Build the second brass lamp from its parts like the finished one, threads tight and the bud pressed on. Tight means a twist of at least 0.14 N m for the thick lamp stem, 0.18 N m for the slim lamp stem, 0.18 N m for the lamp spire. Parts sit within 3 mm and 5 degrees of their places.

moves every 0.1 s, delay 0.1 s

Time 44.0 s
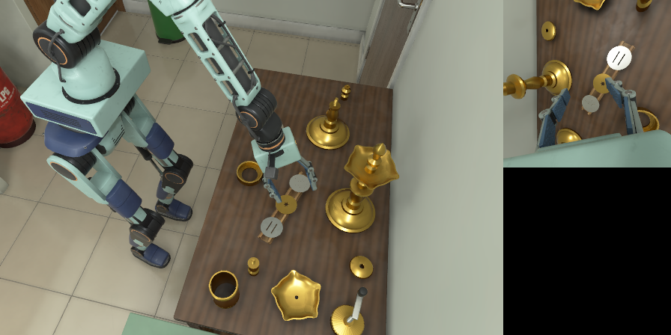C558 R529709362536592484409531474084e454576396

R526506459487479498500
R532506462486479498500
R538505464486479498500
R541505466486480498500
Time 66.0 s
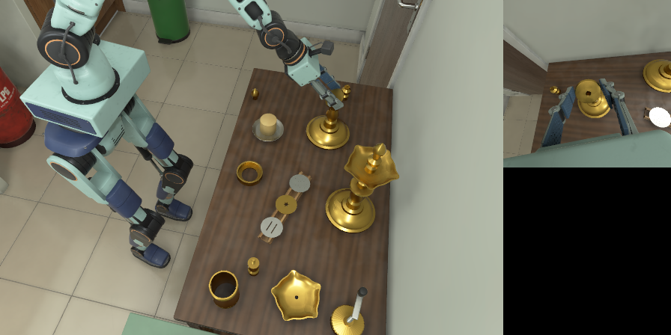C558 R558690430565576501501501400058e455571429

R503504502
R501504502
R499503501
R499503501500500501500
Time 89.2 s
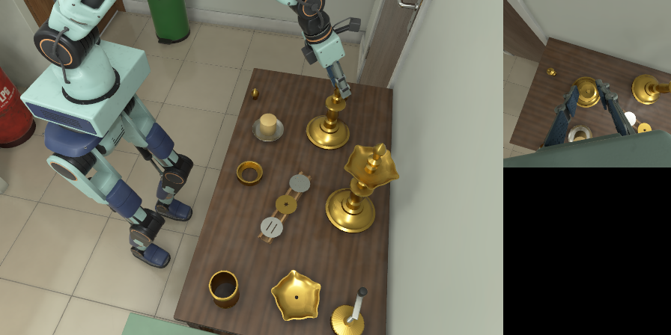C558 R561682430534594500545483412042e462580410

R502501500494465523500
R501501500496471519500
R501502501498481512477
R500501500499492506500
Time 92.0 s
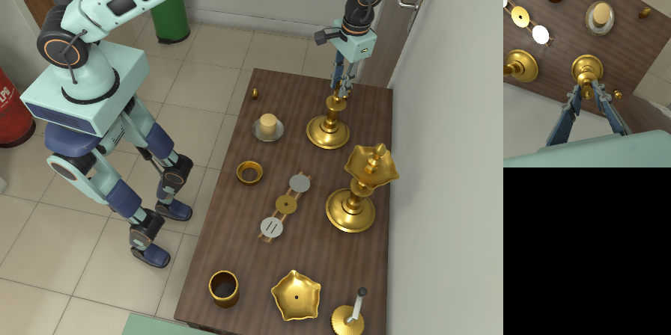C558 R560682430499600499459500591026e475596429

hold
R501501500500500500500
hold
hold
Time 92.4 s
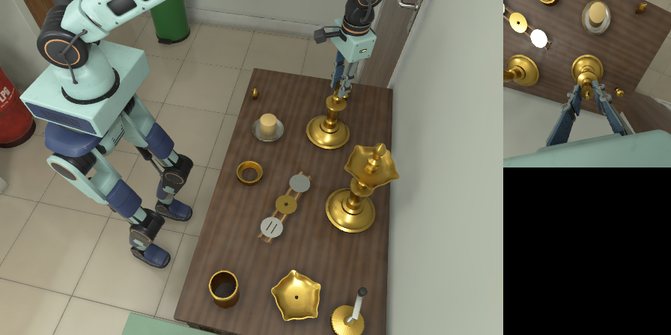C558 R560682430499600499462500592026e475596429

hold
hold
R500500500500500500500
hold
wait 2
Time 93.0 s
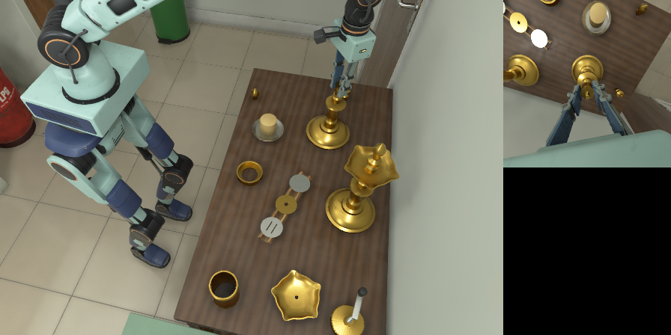C558 R560682430499600499461500592026e475596429

R503500501501479499516
R505501501501456499500
R505500501500447499500
R502501500499448500500
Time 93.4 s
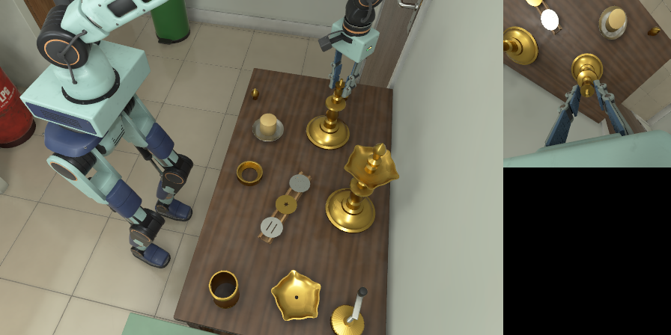C558 R561682431500600500426500568039e475596428

R500499500500448500500
R500500499500448500500
R500500500500448499500
R500500500500448500500
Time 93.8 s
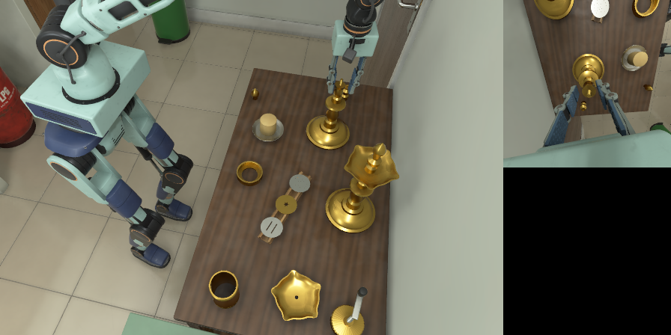C558 R562682431500600500401500484042e475596424

R500500500500447500500
R500501500500446500500
R500500500499448500500
R500500500499447499500e500501489
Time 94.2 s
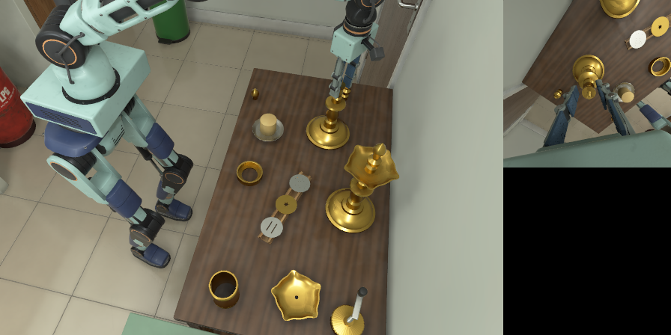C558 R562682431500600500436500423042e476597421

R500500500500448499500
R500500499500447500500
R500500500499448500500
R500500500499448500500
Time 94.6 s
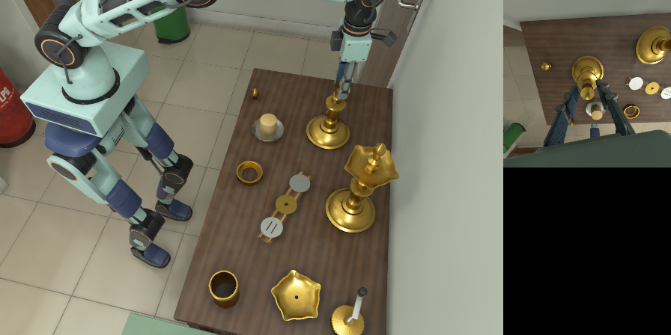C558 R562682431500600500511500401042e476598417

R500499500500447500500
R500500500500447500500
R500501499499448500500
R500500500499448500500
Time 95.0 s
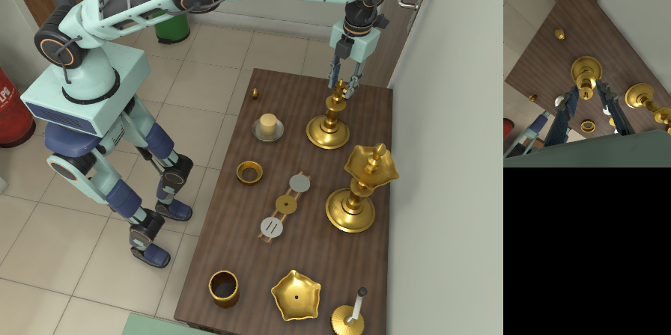C558 R562682431500600500585500447042e476600413

R500499500500447499500
R500500500500448499500
R500500500499448500500e502508491
R500501500499447500500
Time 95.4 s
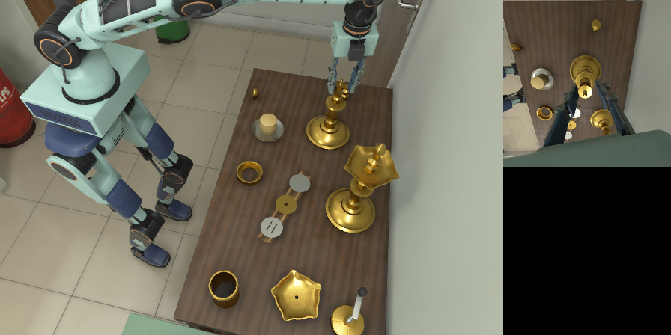C558 R562682431500600500599500515042e476600411

R500501499500447500500
R499500500500449500500
R500500500500458499500
R500500500500469499477
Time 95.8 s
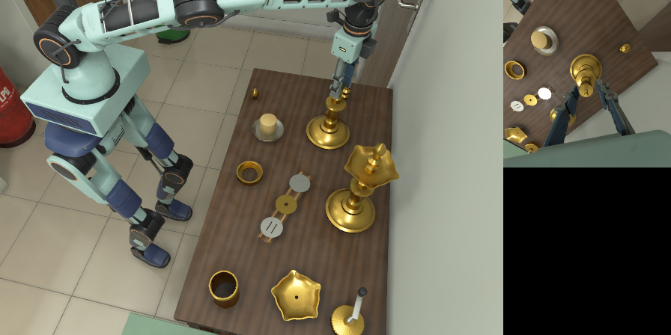C558 R561682431500600500559500581042e477603408

R499499500500486500500
R498500499500503500500
R499500499500525500500
R499500500500543501500
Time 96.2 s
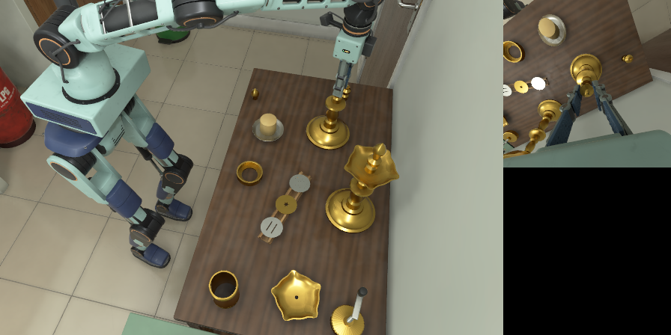C558 R561682430500600500557500582026e477603407

R499500500500549501500
R500500501500550500493
R500500501500550500500
R500500501501551501500
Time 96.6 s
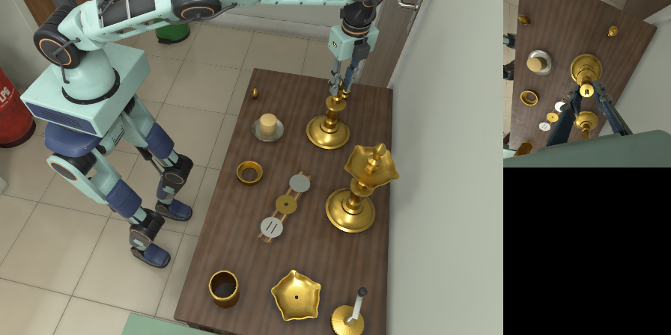C558 R561682430500600500598500520026e476600410

R501500501501550500500
R501500501501550500500
R502500501501551500500e501499505
R502500501501551500500
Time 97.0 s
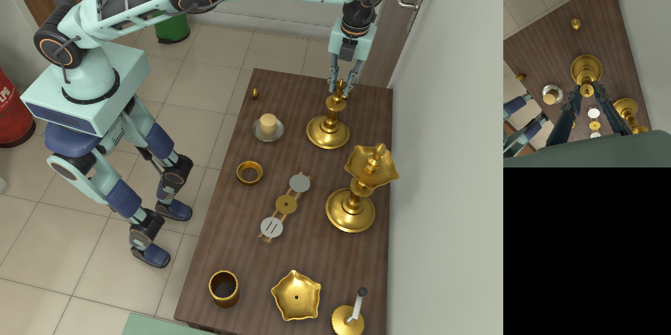C558 R560682430500600500584500445026e475598413

R503500501501550500500
R503500501501550501500
R503501501501551500500
R503501501501551500500
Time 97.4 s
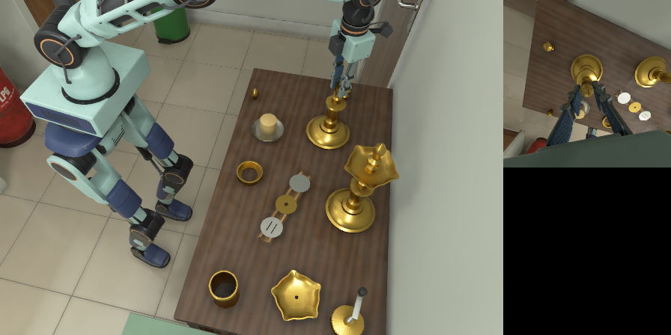C558 R560682430500600499531499405026e475597415

R504501500501550500500
R504501500501551500500
R504501499501551499500
R503501499501551499500
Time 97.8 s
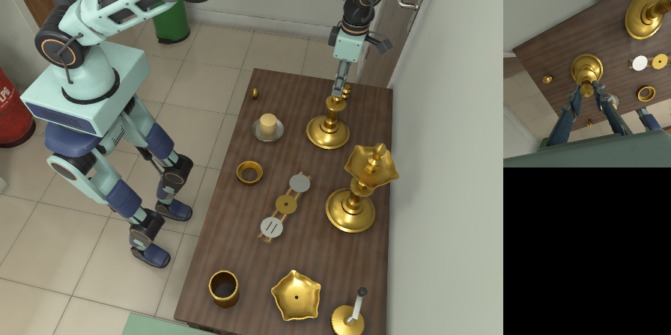C558 R560682431499600499447499415026e475596420

R503501499501550499500
R503501498501551499500e500499503
R503501498500551499500
R502501498500551499500
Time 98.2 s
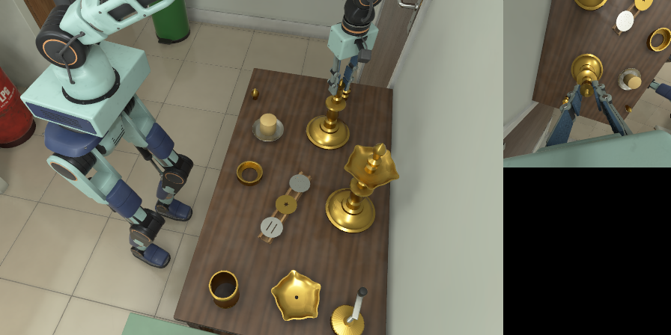C558 R560682431499600500405499468026e475596423

R502501498500550499500
R501501498500551499500
R501501498500550500500
R500501498500551500500
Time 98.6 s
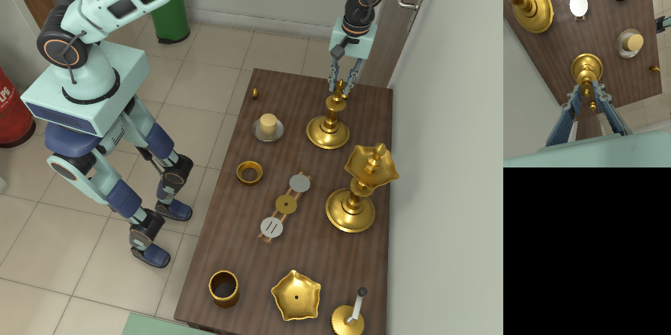C558 R561682431500600500410500543026e475596426

R500501498500550500500
R500501498500547500500
R499501499500530500500
R499501499500510500500
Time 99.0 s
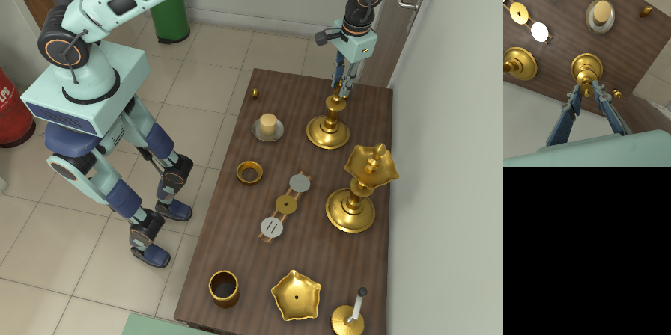C558 R561682431500600500461500592026e475596430

hold
hold
R499501499500477500516
R499501499500455500500
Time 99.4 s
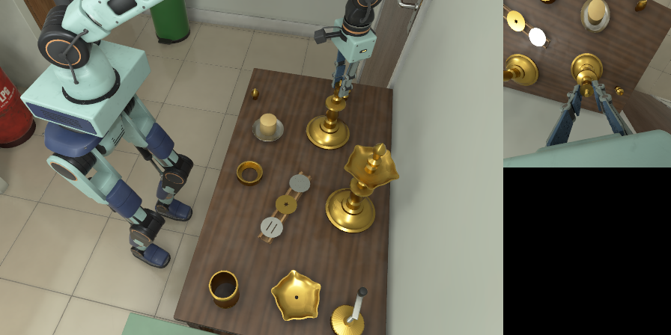C558 R561682431500600500451500587029e475596430

R500501499500447500500
R500500501499446500500
R500500500499447500500
R500499500500447500500e500500487
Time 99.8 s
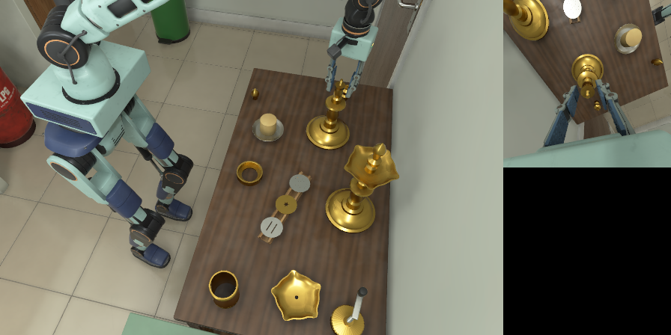C558 R561683431500600500406500534042e475596427

R500500499500448500500
R500500500500447500500
R500500501500446500500
R500500500500448500500
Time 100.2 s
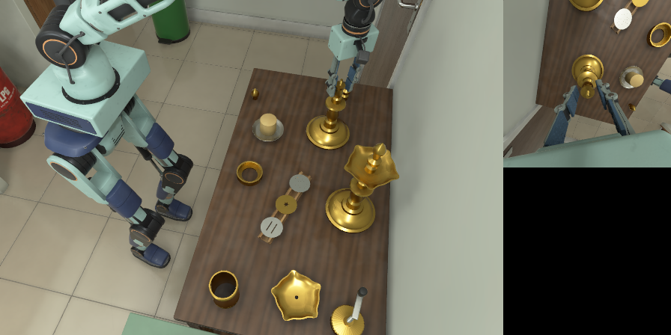C558 R561683431500600500416500446042e475596422

R500500500500448500500
R500500500500447499500
R500500500500448499500
R500500499499447500500
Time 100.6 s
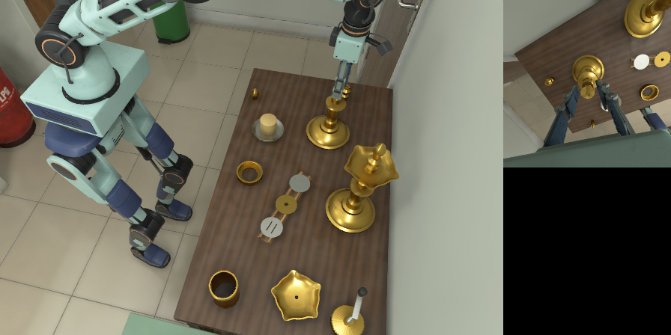C558 R561683431500600500471500404042e475596419

R500500500499447500500
R500500500499447500500
R500500499500447500500
R500500500500447500500e501505489
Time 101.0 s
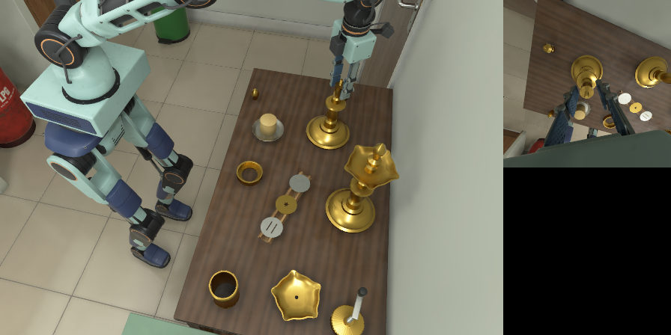C558 R561683431500600500557500418042e476598415

R500500500500447499500
R500500500499447499500
R500500500499448500500
R500500500499447500500
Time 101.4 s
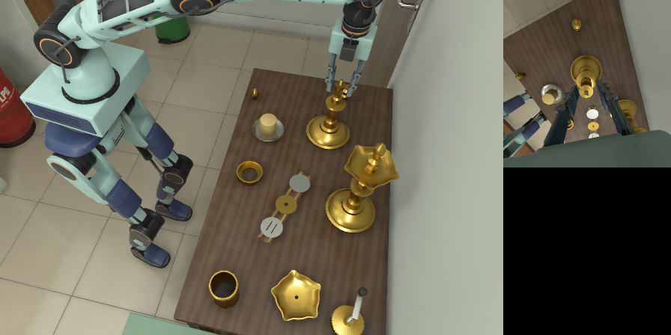C558 R561683431500600500597500475042e476599412

R501500499500446500500
R500500500500447500500
R500501500500448499500
R500500500499450499500
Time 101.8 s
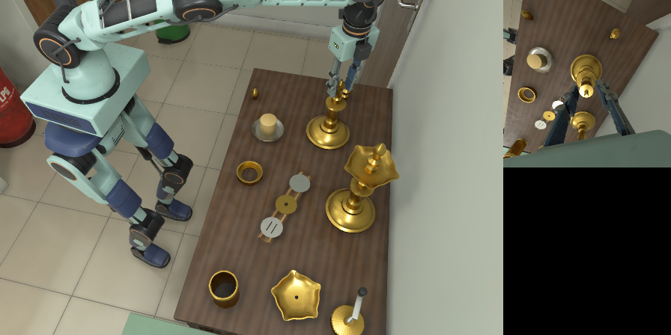C558 R561683431500600501579500561042e476602408

R500500499499457500500e500507493
R500500501500468500477
hold
R501500500500503500500
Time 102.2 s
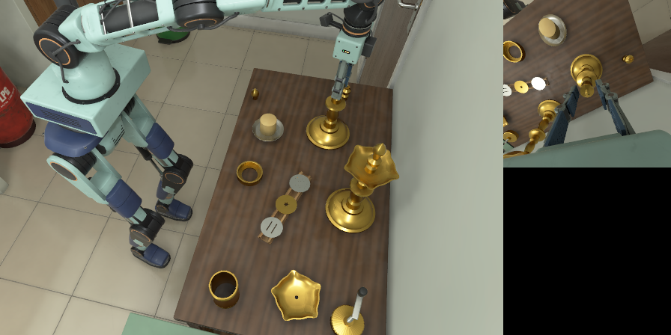C558 R561683431500600500542500591039e477604406

R501500501500525500500
R501500500500542500500
R501500500500551500500
R501500500500552500500
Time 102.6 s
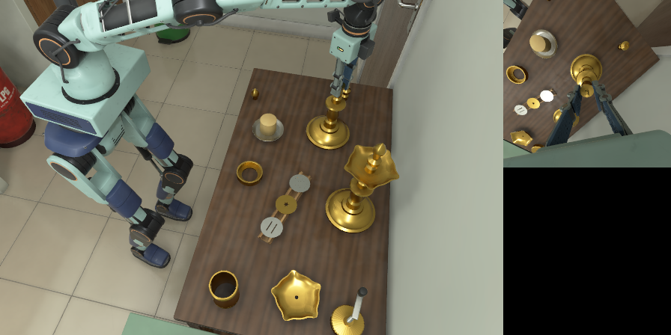C558 R561683430500600500583500556026e477602408

R501500501501551500500
R501500501501551500500
R502500501501552500500
R502500501501552500500
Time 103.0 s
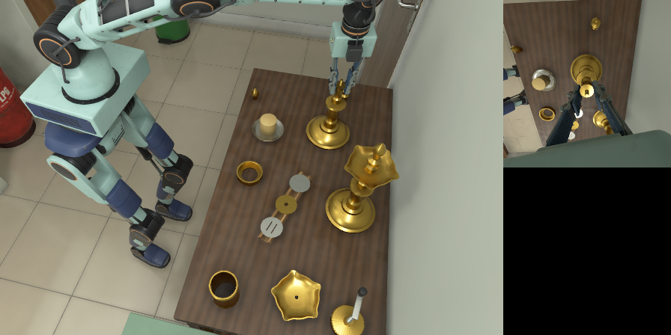C558 R561683430500600500600500491026e476600410

R503500501501551501500
R503500501501552501500e502502507
R503501501501551500500
R503501501501551500500
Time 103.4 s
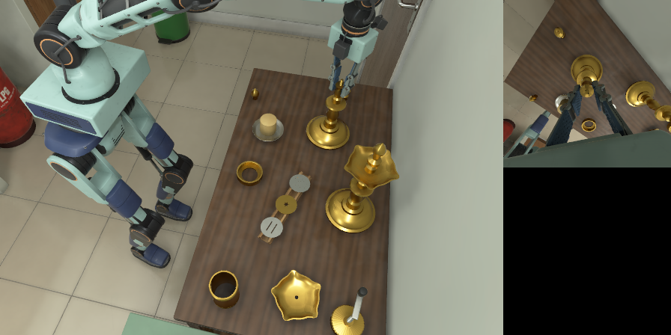C558 R560683430500600500557500418026e476598414

R503501501501551500500
R504501501501552500500
R504501500501551500500
R504501500501552499500
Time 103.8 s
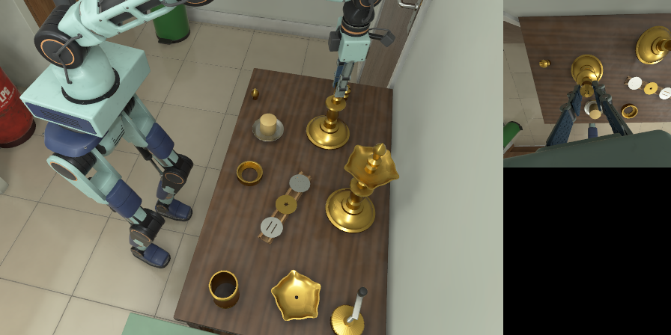C558 R560683431499600499494499400026e475597417

R504501500501552499500
R504501499501552499500
R504501499501551499500
R503501499501551499500
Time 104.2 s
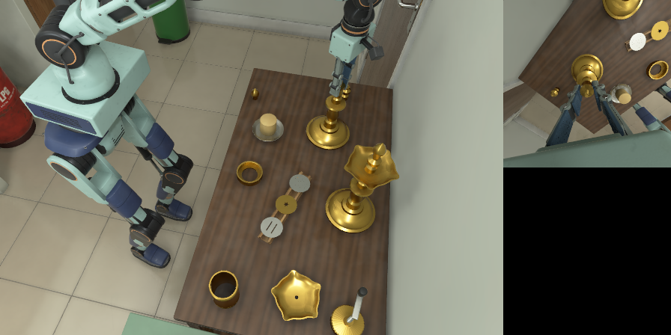C558 R560683431499600500425499433026e475596421

R503501499500551499500e500499504
R503501499500553499500
R502501498500551499500
R502501498500551500500
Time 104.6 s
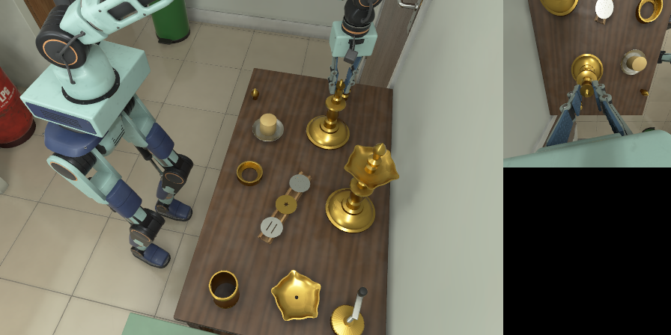C558 R561683431499600500401499514026e475596425

R502501499500552500500
R501501499500551500500
R501501499500551500500
R501501499500549500500
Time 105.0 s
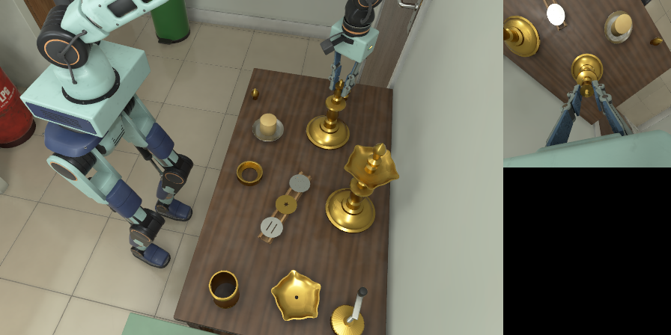C558 R561683431500600500432500573026e475596428

R501501499500529500500
R500501500500510500500
hold
hold
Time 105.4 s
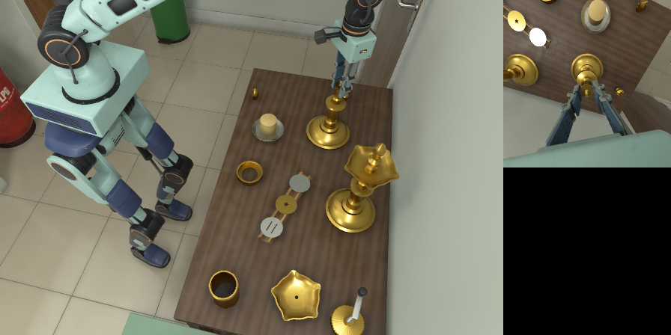C558 R561683431500600500463500593026e475596430

R500501500500477500516
R500501500500454500500
R501500500500446500500
R501499499500446500500
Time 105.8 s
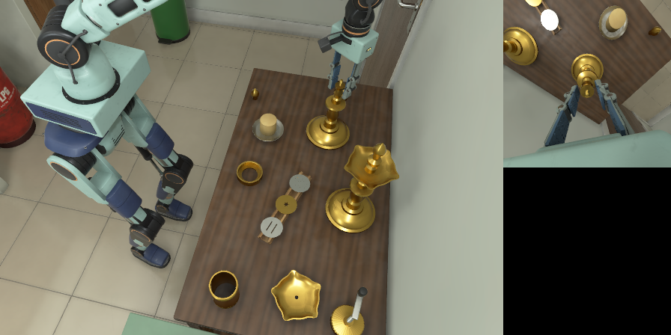C558 R561683431500600500426500567042e475596428

R500500500500447500500
R500500500500447499500
R500500500500447499500
R500500499499447500500
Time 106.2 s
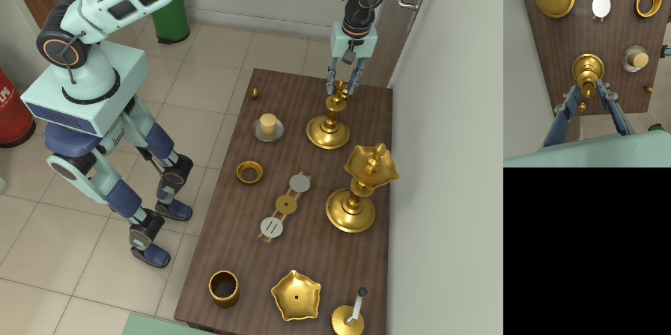C558 R561683431500600500402500482042e475596424

R500500500499446500500e501502488
R500500500500446500500
R500500499500447500500
R500500500499446500500
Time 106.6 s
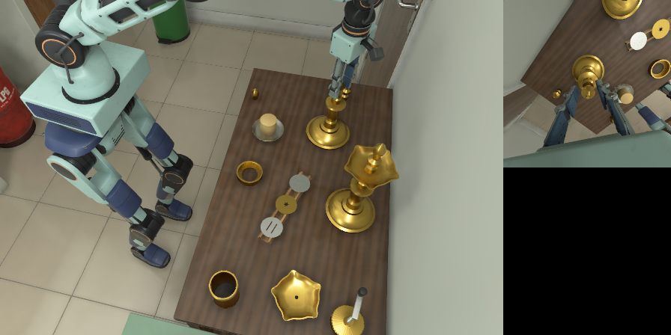C558 R561683430500600500447500415042e476597419

R500500500499447500500
R500500500500446500500
R500500500500446500500
R500500499500447500500
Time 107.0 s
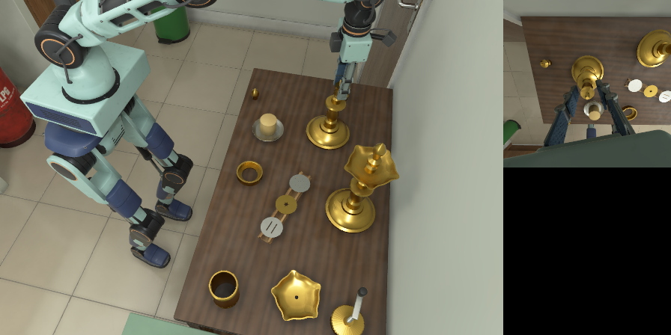C558 R561683431500600500517500401042e476598417

R500500500500447500500
R500500500499446499500
R500500500499445499500
R500500500499447500500
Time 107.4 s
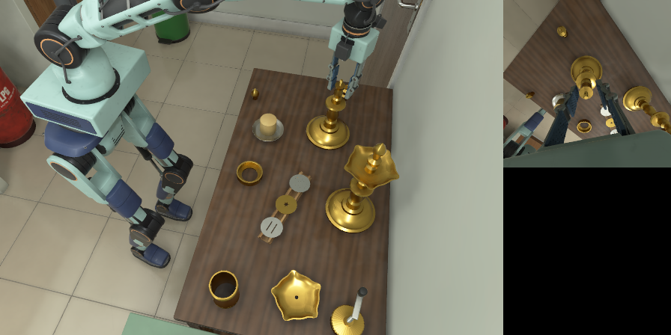C558 R561683431500600500583500445042e476599413

R500501499500446500500e501507490
R500500500500447500500
R500500499499447500500
R500500500499447499500
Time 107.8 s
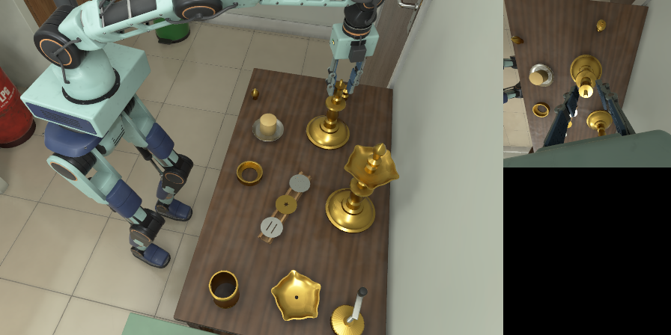C558 R561683430500600500597500523042e476601410

R500500500500446499500
R500500500500448500500
R500500500500457500500
R500500500500468500477
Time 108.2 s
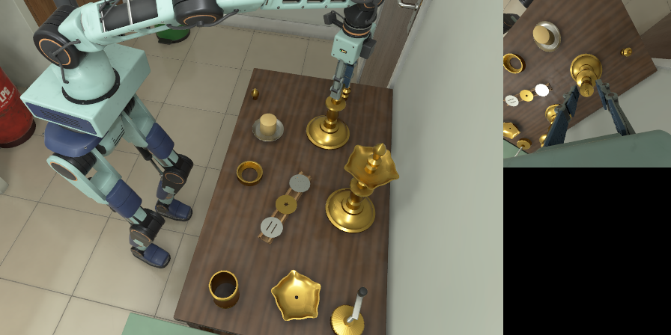C558 R561683431500600500546500589042e477603407

hold
R500500500500503500500e500501498
R500500501500525500500e500499500
R500500500500543500500
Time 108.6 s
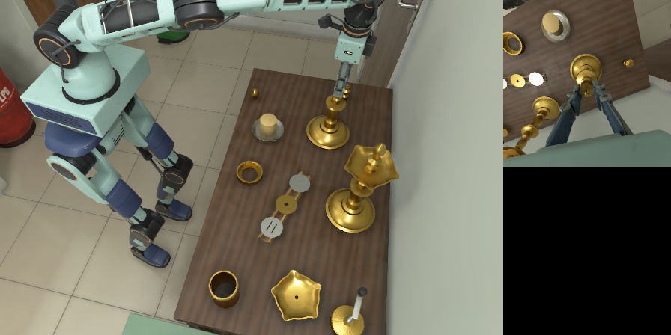C558 R561683431500600500549500587026e477604407

R500500500500549500500
R500500501500551500500
R501500501501551500500
R501500501501550500500
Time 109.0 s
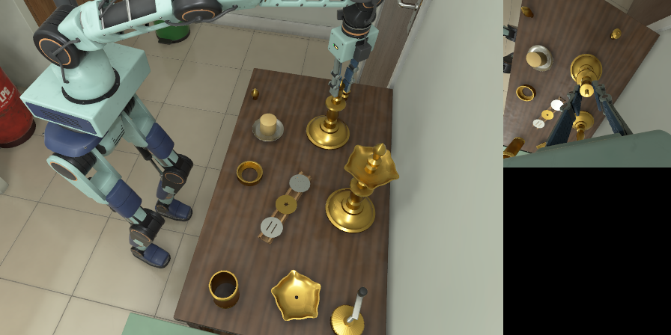C558 R561683430500600500592500538026e476601409

R501500502501550500500
R502500502501550500500
R502500502501551501500
R503500502501550501500e501501506
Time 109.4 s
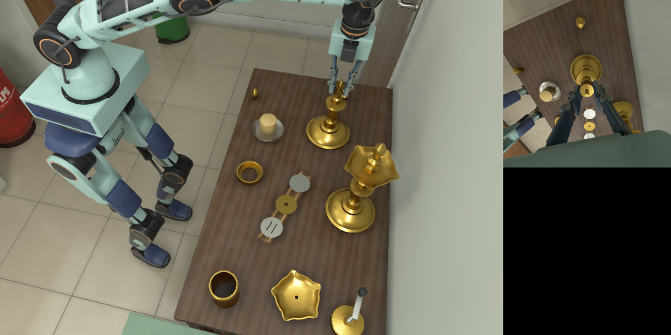C558 R560683430500600500589500454026e476599412

R503501502501550500500
R503501501501551500500
R504501501501551500500
R504501501501551500500
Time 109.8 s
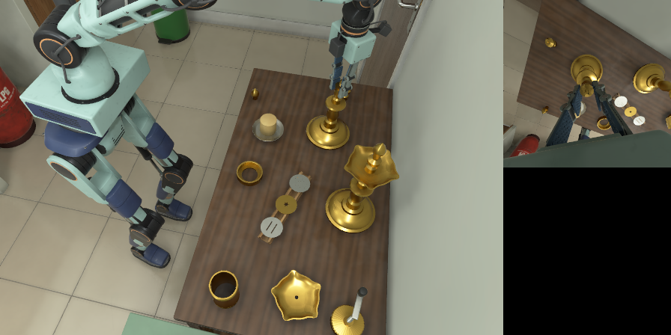C558 R560683430500600499532499405026e476598416

R504501501501551500500
R504501500501551499500
R504501500501552499500
R504501499501550499500
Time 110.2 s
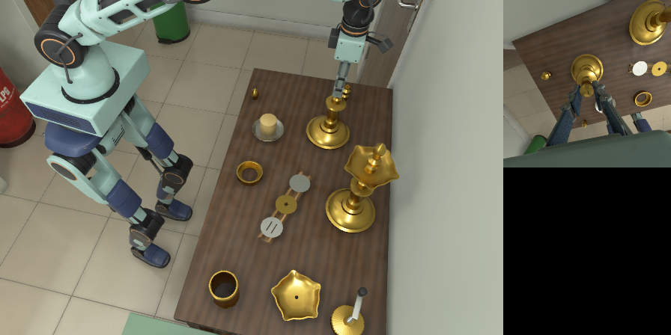C558 R560683431499600499457499410026e475596420

R504501499501551499500
R504501499501551499500
R504501498500551499500e500501504
R503501498500550499500
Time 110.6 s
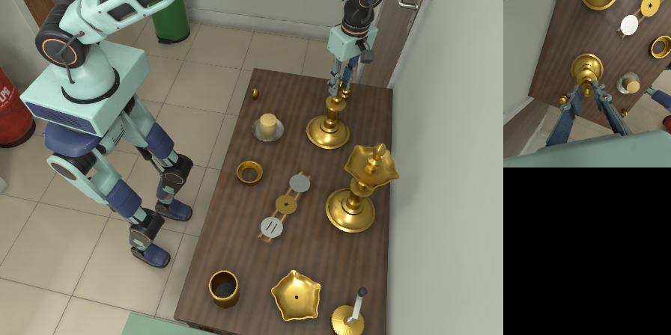C558 R561683431499600500406499466026e475596423

R503501498500551499500
R502501498500550500500
R502501498500550500500
R501501498500551500500
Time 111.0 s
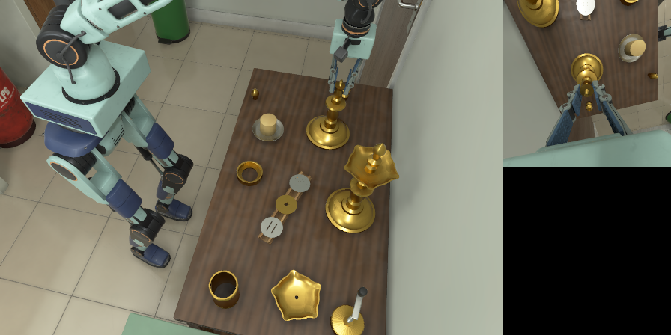C558 R561683431500600500409500541026e475596426

R501501498500552500500
R501501499500550500500
R501501499500531500500
R501501500500511500500
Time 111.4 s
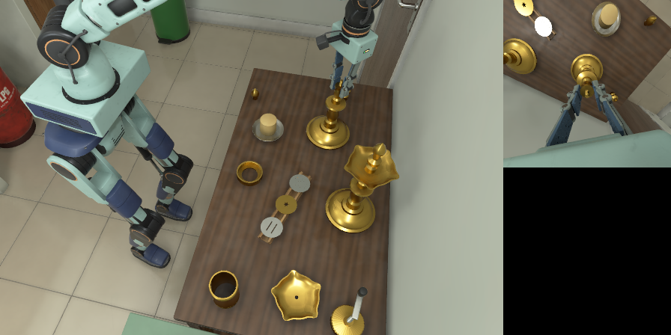C558 R561683431500600500451500587026e475596429

hold
hold
R501501500500483500516
R501501499499464500500
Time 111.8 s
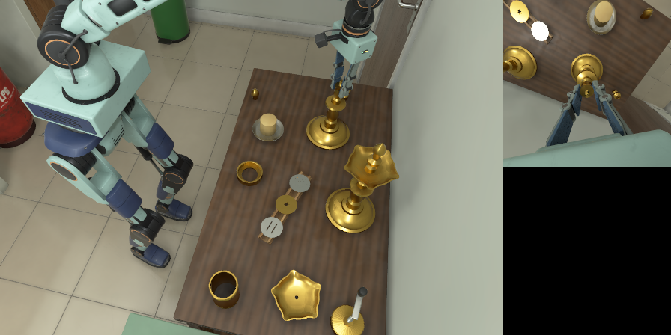C558 R561683431500600500444500583028e475596429

R500501499499457500500
R499500500500458500500
R500499501500458500500
R500500500500459500500
